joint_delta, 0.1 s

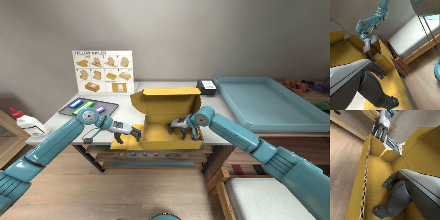R joints 51 29 -57 95 56 -62 -6, 494 -67 916, 0 0 -100, 55 84 0, 60, tips 16 10 124, 21 82 125, 4 87 125. L joints 37 42 -35 100 83 -73 -48, 445 180 939, 2 -9 -100, -18 98 -9, 67, tips 15 -6 124, 21 -88 125, 4 -88 125. Torso joints 366. Base. Head 0 42. Camera 131 0 1429, 74 0 -67, 0 -100 0

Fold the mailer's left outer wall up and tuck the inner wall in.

R497497495489497498498505t500498500i500504500m500499500 L502498499497500498500499t500500500i500500500m500500500 B500500500 E501500
